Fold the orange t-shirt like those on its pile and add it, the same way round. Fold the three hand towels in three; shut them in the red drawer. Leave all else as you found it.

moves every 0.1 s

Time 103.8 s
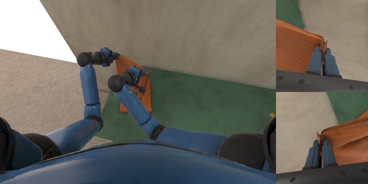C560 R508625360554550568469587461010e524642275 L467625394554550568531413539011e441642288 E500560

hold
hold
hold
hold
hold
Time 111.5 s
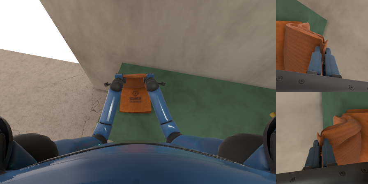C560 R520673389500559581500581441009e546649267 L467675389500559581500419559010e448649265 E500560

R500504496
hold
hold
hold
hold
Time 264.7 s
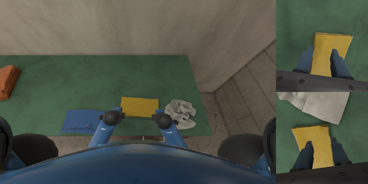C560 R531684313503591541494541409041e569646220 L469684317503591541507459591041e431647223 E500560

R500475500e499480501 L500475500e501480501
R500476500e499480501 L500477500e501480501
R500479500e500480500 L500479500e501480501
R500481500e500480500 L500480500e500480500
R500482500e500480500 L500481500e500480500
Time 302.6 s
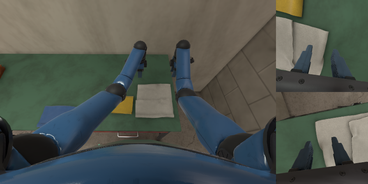C560 R566667389500600493498493400044e559622315 L503667388500600494501506600044e472614317 E500560

R500526500e500521500 L500525500e500521499
R500525500e500521499 L500525500e500521499
R500521500e500520500 L500521500e500520500
R500519500e500520500 L500520499e500521500
R500519499e500520500 L500519499e500521500
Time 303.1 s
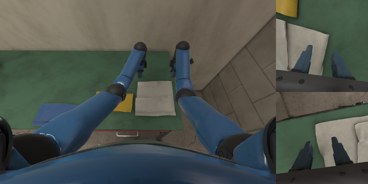C560 R566669389500600493498493400044e559622315 L503668388500600494501506600044e472614317 E500560

R500518499e500520500 L500518500e500520500
R500519500e500520500 L500519500e500520500
R500519500e500520500 L500520500e500521500
R500519500e500520500 L500520500e500521500
R500520500e500520500 L500520500e500521500
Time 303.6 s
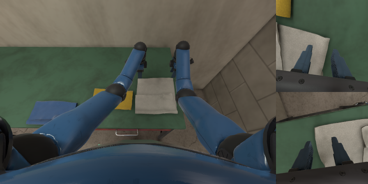C560 R566668389500600493498493400044e559622315 L503668388500600494501506600044e472614317 E500560

R500520500e500520500 L500520500e500521500
R500518500e500520500 L500518500e500521500
R500514500e500520501 L500513500e500521500
R500507499e500512501 L500507500e500513500
hold
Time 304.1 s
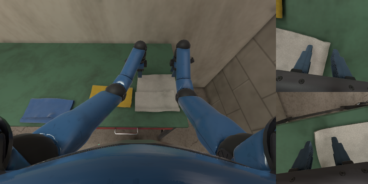C560 R566666389500600493498493400044e559622315 L503666388500600494501506600044e472613317 E500560

hold
R499501499
hold
hold
R500505499500499500500 L501505499
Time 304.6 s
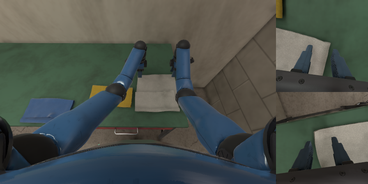C560 R566666389500600493498493400044e559622315 L503666388500600494501506600044e473613317 E500560

R500509498 L502509499
R500511498500498500500 L503511498
R500510499 L503510499499500501500
R500510499500498500500 L502511499
R500510499 L502510499
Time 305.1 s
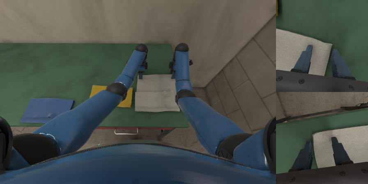C560 R566671389500600493501493400044e558623314 L504671387499600493501507600044e474612318 E500560

R500509499500499500500 L501509498
R500507499 L501506500
R500505499 L500506500
R500505499 L500505500
hold
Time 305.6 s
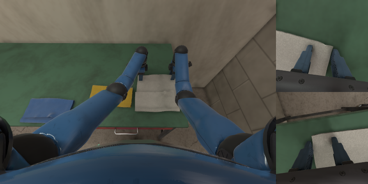C560 R566675389500600493503493400044e559624313 L505676387499600493501507600044e474612318 E500560

R500504499500500500493 L500501499500500500493
R500504498 L500502499
R500504497499500500490 L500502498500500500490
R500503496 L500501497
R500503495 L500501497500500500490
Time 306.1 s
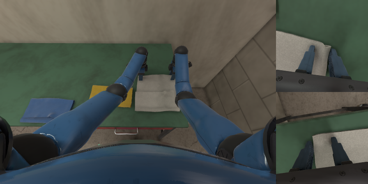C560 R566675388500600494503494400035e559625313 L505676387499600493501507600034e474614317 E500560

R500503495499500500490 L500501497500500500490
R500503495499500500490 L500501497500500500492
R500503496499500500490 L500502497
R500503496499500500490 L500502497500500500494
R501503496499500500494 L500501497
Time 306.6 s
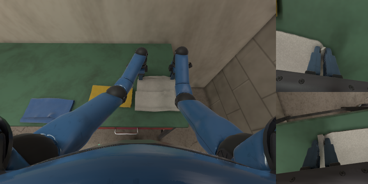C560 R566675386500600494502494400015e558626311 L505676385500600493501507600012e473616316 E500560

R501503496499500500492 L500502497500500500495
R500503496 L500502497
R500503495 L500501497
R500503495 L500502496
R500503496 L500502496
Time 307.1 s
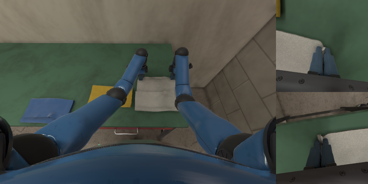C560 R566675385500600493502493400007e558627310 L505675383500600494501506600007e473618314 E500560

hold
hold
hold
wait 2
R501496497503501500500 L500495498503500500500
R500490495507502500500 L500488496507500500500
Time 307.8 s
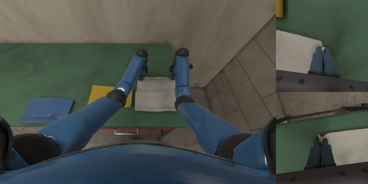C560 R566675384500600495502495400006e558629308 L505675382500600495501505600007e472619312 E500560

R500485493509502500500 L499484493509500500500
R499482490510502500500 L499482491510500500500
R499481487510501500500 L499482487511500501500
R499481484511500500500 L500481483511500500500
R499483481511500500500 L499482480511500500500
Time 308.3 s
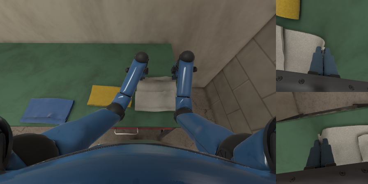C560 R566664377500599517499517401006e558637296 L504664375500599517501483599007e470631300 E500560

R499485478510500500500 L499485477511500500500
R499488477509500500500 L498489475509500500500
R498491476508500500500 L498492476508500500500
R498494476508500500500 L498494476508500500500
R499496476507500500500 L499495475507500500500
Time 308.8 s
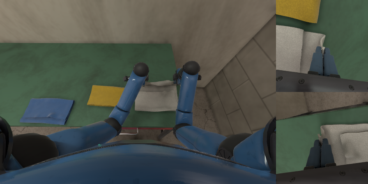C560 R565659364500594533499533406006e556645279 L503659362500594534501466594007e466641284 E500560

R499497476507500500500 L499496475507500501500
R498498476507500500500 L499498475507500501500
R498500476507500500500 L498501475507500500500
R498502476506500500500 L498502475506500500500
R498504476506500500500 L498504475506500500500
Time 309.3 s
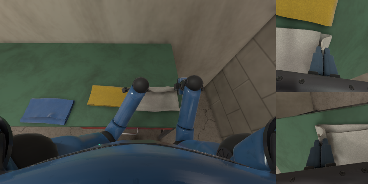C560 R564659351500589545499545411006e554650260 L503659348500589545501455589007e460647270 E500560

R499505476506500500500 L499506475506500500500
R499506476506500500500 L499506476506500500500
R499507477506500500500 L498506477506500500500
R498508478505500500500 L498508478505500500500
R498509480504500500500 L499510479504500500500
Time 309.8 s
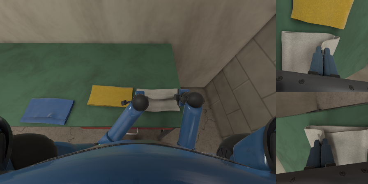C560 R563662338500584554499554416006e551650238 L502662336500584555501445584007e451650256 E500560

R499509482504500500500 L499510480503500500500
R499509483503500500500 L499510483503500500500
R499508486 L499508486
R499507489 L499507489
R500506492 L499506491
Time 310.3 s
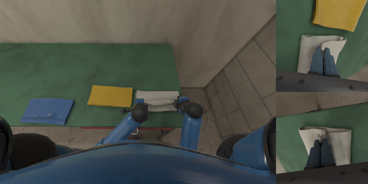C560 R562667330500582557500557418006e548647224 L501667327500582557501443582006e444651249 E500560

R500506494 L500505494
R500503497 L500503497
L500501499
hold
hold
R500499508 L500499508
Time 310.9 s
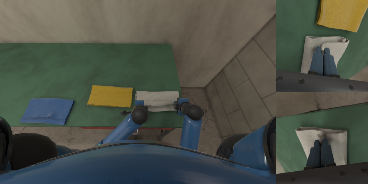C560 R562668329500582557499557418006e547646222 L501668327500582557501443582007e442651248 E500560

R500499516499500500500 L500498516499500500500
R501498518 L501497518
R501497516498500500500 L501497516498500500500
R500495513 L500496512
R500494509499500500500 L500494509499500500500
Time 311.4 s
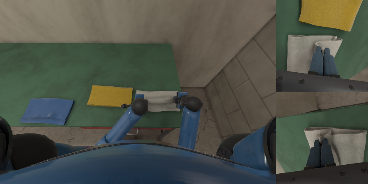C560 R563666338500584555500555416006e549649233 L501667335500584555501445584006e448651252 E500560

R500493506498500500500 L500493507499500500500
R501491504498500500500 L500491505498500500500
R501489504498500500500 L500489504498500500500
R500487503498500500500 L501487503498500500500
R500485502497500500500 L501485502498500500500
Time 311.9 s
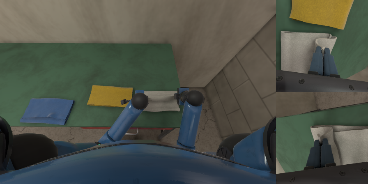C560 R563661340500586551500551414006e551650241 L501661337500585552501448585007e452650257 E500560

R500485501 L500485501498500500500
R500490501499500500500 L500490501498500500500
hold
hold
hold
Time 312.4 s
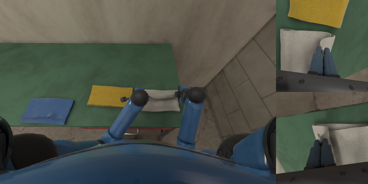C560 R563657340500587550499550413006e552651245 L501657338500587550501450587007e454650260 E500560

hold
hold
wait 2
R501497509499500500500 L501496510
R501494518 L501493520499500500500
R501494522499500500500 L501494524
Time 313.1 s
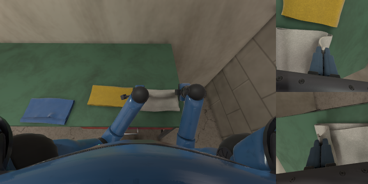C560 R563656343500587550500550413006e553651251 L502656341500587550501450587007e457649264 E500560

R502496521498500500500 L501496523499500500500
R501497520 L501497521499500500500
R501498518499500500500 L501497519498500500500
R501498517499500500500 L501498518
R501498517498500500500 L501499518499500500500
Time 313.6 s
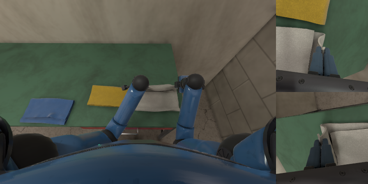C560 R564655355500588547500547412006e555649263 L502655353500588547501453588007e462646272 E500560

R500499517 L501499517499500500500
R500500515499500500500 L500499515499500500500
R500500509 L500499509499500500500
hold
hold
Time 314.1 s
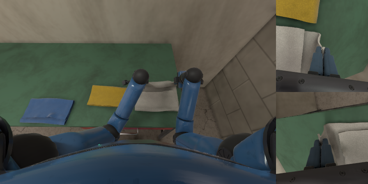C560 R564655361500589545500545411006e555648270 L503654360500589545501455589007e464644277 E500560

hold
hold
hold
hold
hold
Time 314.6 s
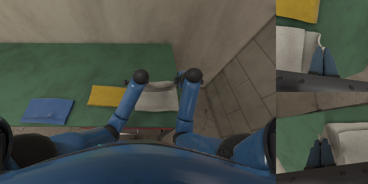C560 R564654361500589545500545411006e555648270 L503654359500589546501454589007e464644277 E500560

R500494495501500500500 L500495494501500500500
R499490490502500500500 L499491488502500500500
R499493483502500500500 L499493482503500500500
R499499478503500500500 L499498477503500500500
R498502474504500500500 L498502473503500500500
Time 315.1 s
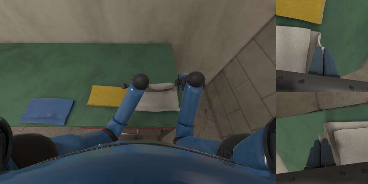C560 R564652356500588548500548412006e554649263 L502652354500587549501451587007e462646271 E500560

R498503472503500500500 L498504472503500500500
R499506474503500500500 L498507473503500500500
R499510476503501500500 L499510475503500500500
R499514478503500500500 L499514477504500500500
R499516480503500500500 L499516480504500500500
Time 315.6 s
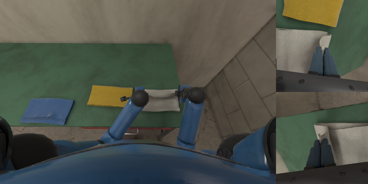C560 R563657341500584554499554416006e551650243 L501657338500584555501445584006e453650258 E500560

R499515483503500500500 L499515483
R499514487502500500500 L499514486501500500500
R500514490 L500514489501500500500
R500514492501500500500 L500514492
R500513493 L499513493
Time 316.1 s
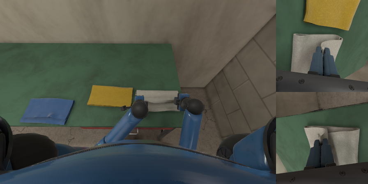C560 R562665334500582557499557418006e549648228 L501665331500582557501443582006e446651250 E500560

R500512494 L500512495
R499507497 L500508497
hold
R500501500
hold
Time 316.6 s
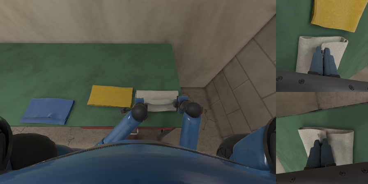C560 R562668332500582557499557418006e548647225 L501668329500582557501443582006e444651249 E500560

hold
R500500499500500500506 L500500499501500500506
R500500499500500500515 L500500499501500500515
R500500499 L500500498
R500500498500500500524 L500501498500500500524
